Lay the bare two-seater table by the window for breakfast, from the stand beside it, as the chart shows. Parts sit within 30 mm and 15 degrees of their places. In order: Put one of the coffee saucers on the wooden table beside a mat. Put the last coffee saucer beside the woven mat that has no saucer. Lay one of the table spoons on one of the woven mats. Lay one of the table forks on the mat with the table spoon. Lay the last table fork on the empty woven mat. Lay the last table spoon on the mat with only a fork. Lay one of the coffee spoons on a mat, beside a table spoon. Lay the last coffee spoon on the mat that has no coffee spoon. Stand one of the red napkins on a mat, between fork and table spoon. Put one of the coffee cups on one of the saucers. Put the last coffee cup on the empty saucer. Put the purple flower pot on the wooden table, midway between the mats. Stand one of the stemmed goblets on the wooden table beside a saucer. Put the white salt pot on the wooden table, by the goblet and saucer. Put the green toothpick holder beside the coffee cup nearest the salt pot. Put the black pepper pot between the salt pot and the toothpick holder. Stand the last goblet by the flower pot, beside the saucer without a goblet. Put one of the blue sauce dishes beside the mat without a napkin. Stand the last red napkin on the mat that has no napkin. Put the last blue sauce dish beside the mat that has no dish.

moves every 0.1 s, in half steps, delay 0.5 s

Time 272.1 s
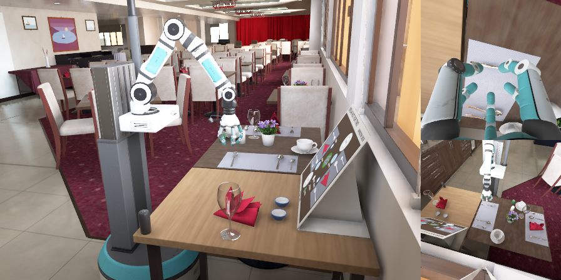C517 R521632669500600500583500556058t500463646i535489647m521530646r478530646l465489646e459489676

R469498392
R466496393500504500500
R465496394
R461496396
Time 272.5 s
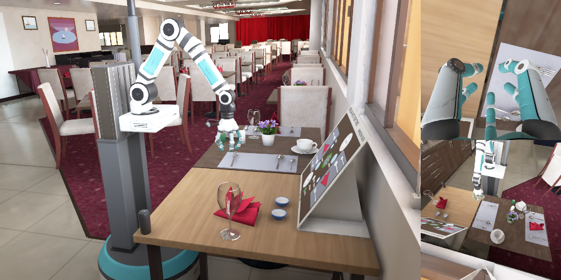C517 R517631642500600500584500554058t500463646i535489647m521530646r478530646l465489646e456490663

R461496396497502500500
R458496396497504500500
R454498398
R452496401499502502500
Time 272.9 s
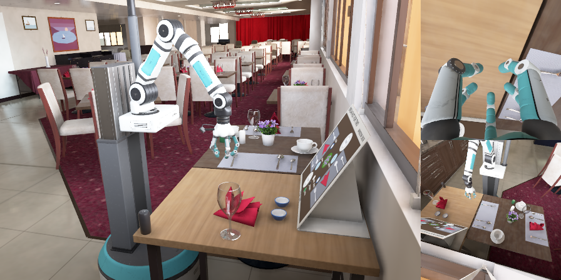C517 R511631621500600501585500553058t500463646i535489647m521530646r478530646l465489646e454491655

R449496401499504502500
R448496403
R445498403498502499500
R442496406498502499500
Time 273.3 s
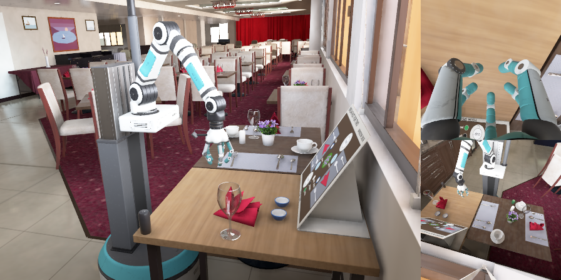C517 R501631596500600500586500551058t500463646i535489647m521530646r478530646l465489646e450495643

R441496408499504502500
R437496410499504502500
R436496411
R433496412498502499500
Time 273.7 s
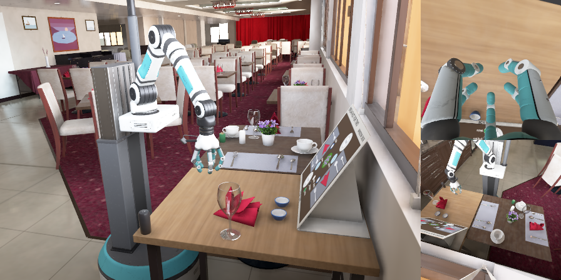C517 R490630574499600501587500549058t500463646i535489647m521530646r478530646l465489646e446499633

R432496413
R429496416499504502500
R426496419
R422496421
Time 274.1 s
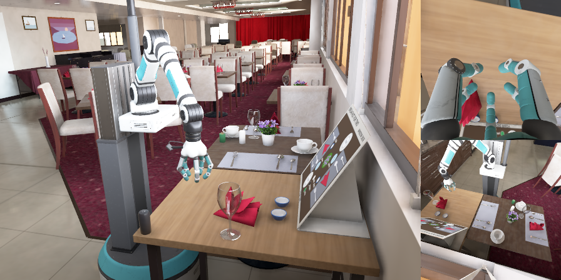C517 R477630553500600501588500547058t500463646i535489647m521530646r478530646l465489646e440504623

R421496423498502499500
R423496430
R428494436
R441494449
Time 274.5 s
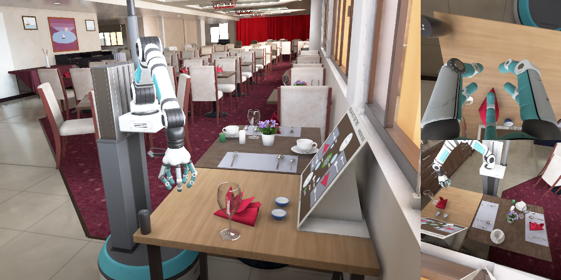C517 R462629534499600501589500545058t500463646i535489647m521530646r478530646l465489646e434512614

R455496463
R475498483
hold
hold
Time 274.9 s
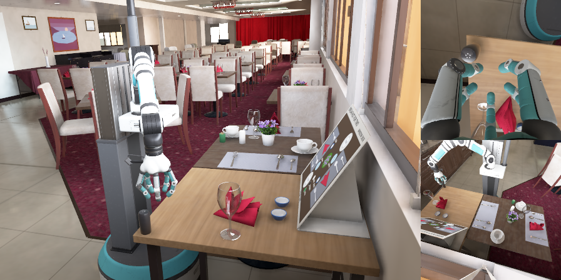C517 R446629518500600501590500544058t500463646i535489647m521530646r478530646l465489646e427521606

hold
hold
hold
hold
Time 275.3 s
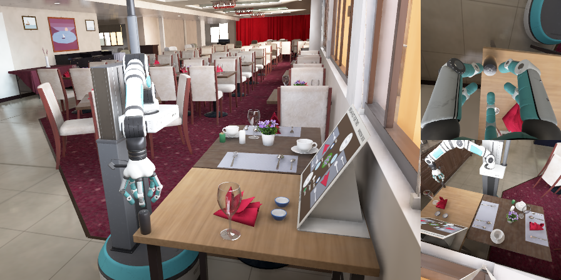C517 R438629511500600500590500544058t500463646i535489647m521530646r478530646l465489646e424525603

hold
R501498506
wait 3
R500512500
R500526500
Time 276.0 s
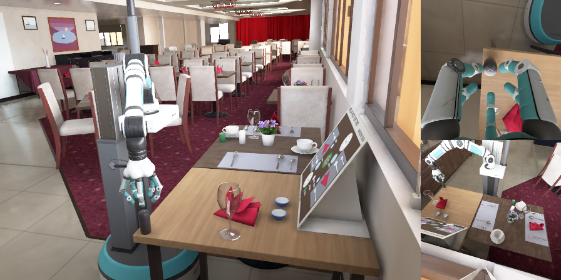C517 R438629511500600500590500544058t500463646i535489647m521530646r478530646l465489646e424524603

R500540500
R498546499
R499548502
R499540502
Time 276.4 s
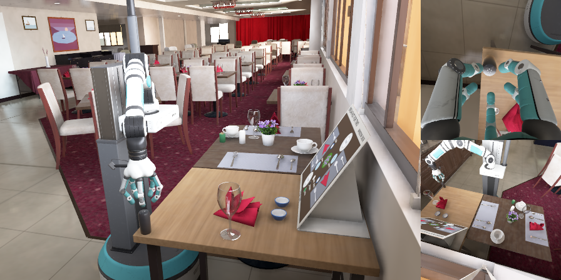C517 R438629511500600500590500544058t500463646i535489647m521530646r478530646l465489646e424524603

R500528503
R500520503
R499510502
hold
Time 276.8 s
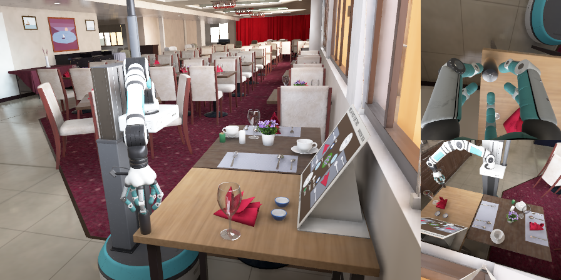C517 R438639511500600500590500544058t500463646i535489647m521530646r478530646l465489646e424531600

hold
hold
hold
Rt500502500i496501500m499498500r502498500l503500500
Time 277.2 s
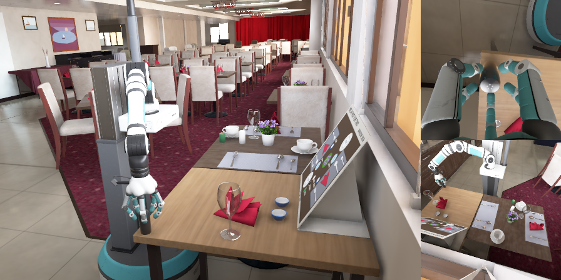C517 R438645511500600500590500544058t500463646i535489647m521530646r478530646l465489646e425533599

Rt500504500i495502500m498496500r503496500l504501500
hold
Rt500504500i495502500m498497500r503496500l504501500
Rt500504500i495501500m497497500r503496500l504501500
Ri495501500m497497500r503496500l504501500
Rt500504500i495501499m497497500r503496500l504501500
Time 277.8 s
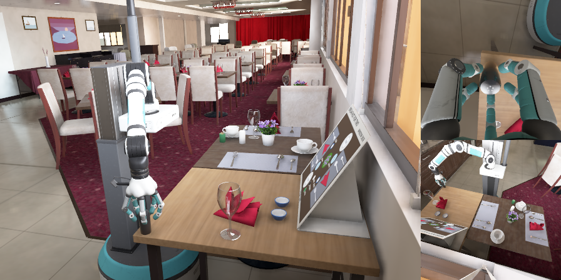C517 R438645511500600500590500544054t500465646i533489647m520528646r479529646l467489646e425534599

Rt500504500i495502499m498496500r503496500l504502500
Ri499500500m498496500r503496500l504502500
Rt500498500m498496500r503496500l504502500
Rt500498500m497496500r499500500l499500500
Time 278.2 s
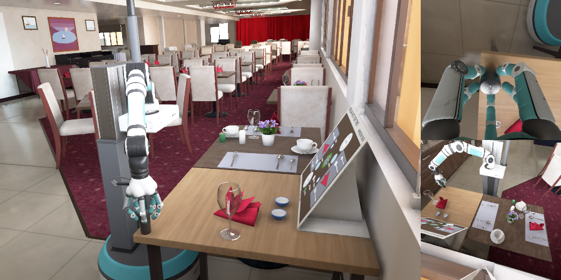C517 R438645511500600500590500544044t500470646i527491647m518524646r483524647l471490646e425534599

Rt500503499i496501498m498498499r502497498l503501499
Rt500508498i490504496m495494496r505492496l509503496
Rt500511496i486505493m492490493r509488493l514505493
Rt500508497i489504495m494492495r507491495l511504495
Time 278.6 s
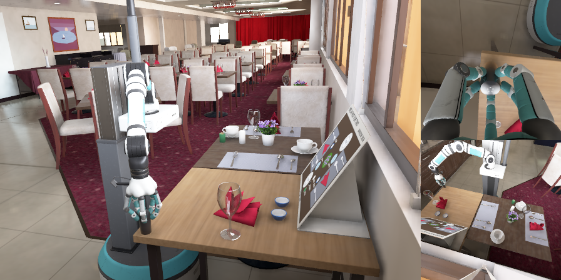C517 R438645511500600500590500544038t500472646i526492647m516521647r485521647l474492647e425534599

hold
Ri490503496
hold
hold
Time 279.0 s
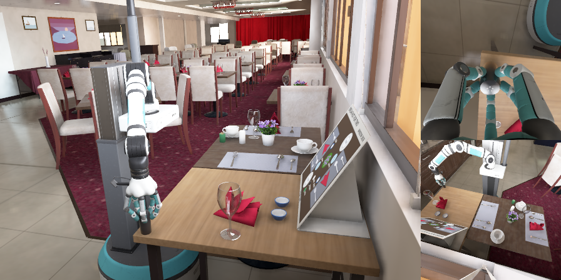C517 R438645511500600500590500544035t500472646i524492646m514519646r486520646l475492646e425534599

R501480506
R504462511500502500500
R510456532
R517464558500502500500
R527470581500506500500t500509496i487504494m493491495r507489494l512504494
R534476597500512500500t500510495i486504493m492489494r508488493l514504493
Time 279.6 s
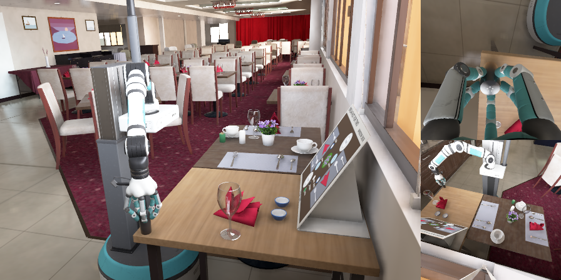C517 R438644511500600500590500544035t500473646i524492646m514519646r486520646l475492646e425533600

R538482606500518500500t500511495i485505493r509487492l515504493
R535488606502522501500
R535492606502524501500r509487493
R536494604501526498500
